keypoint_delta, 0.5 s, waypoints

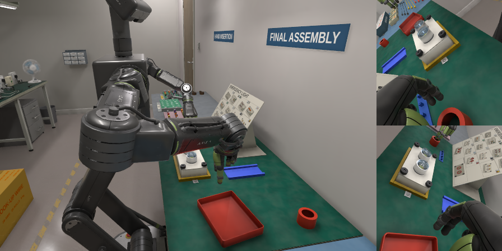R 95 411 623, 0 100 0, 10 0 100, 51, tips 15 14 124, 24 80 125, 6 80 125, -10 40 66, -22 39 60. L -12 497 1227, -1 100 0, -17 0 99, 68, tips 15 -5 125, 24 -88 125, 6 -89 125, -10 -40 66, -22 -39 59. Base. Camera 564, 0 37 93, 100 1 0

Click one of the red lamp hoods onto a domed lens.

R500500500499500496500500505t500500500i500501500m500500500r500500500l500500500 L499532498503500496501500505t500499500i500500500m500500500r500500499l501500500 B500500500
